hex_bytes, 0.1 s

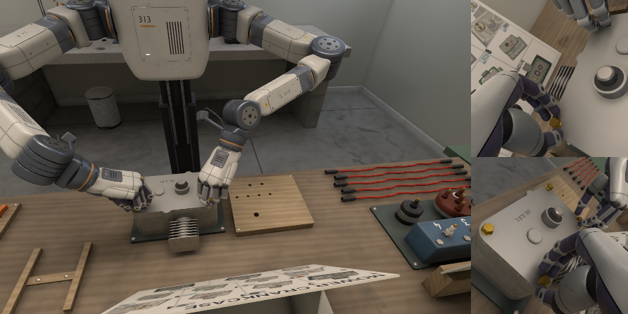R -234 486 398, 5 100 2, 93 -6 36, 17, tips 15 31 124, 24 62 125, 6 63 125, -10 40 66, -21 39 60. L -46 485 429, -2 100 -4, 49 5 87, 16, tips 15 -31 124, 24 -62 126, 6 -63 125, -10 -41 66, -21 -39 60. Base. Camera 604, 2 63 77, 100 -3 0

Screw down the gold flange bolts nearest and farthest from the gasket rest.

7FB7FE8008098185C3D1E8008008008008008008008008008008008008008008007FE7F57FD8007DB5BED22800800800800800800800800800800800800800800800800800800
